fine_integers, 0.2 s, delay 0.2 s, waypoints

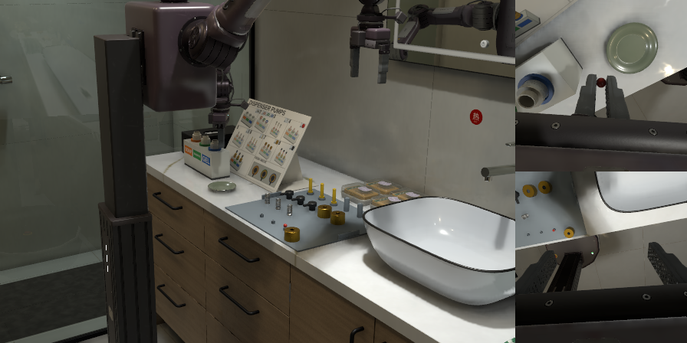R 460 -317 499, 0 0 -100, 0 -100 0, 110. L 363 432 153, 0 0 -100, -51 -86 0, 11. Base. Camera -519 -1685 746, 42 86 -29, 90 -44 0
45971,-31732,49895,31415,-1,-29,11000,36328,43200,15344,30273,-8262,-11,1085,0,0,0

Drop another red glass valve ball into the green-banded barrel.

45981,-31734,49895,31418,-1,-13,11000,36796,53370,16907,30332,-8246,-12,948,-31,44,3
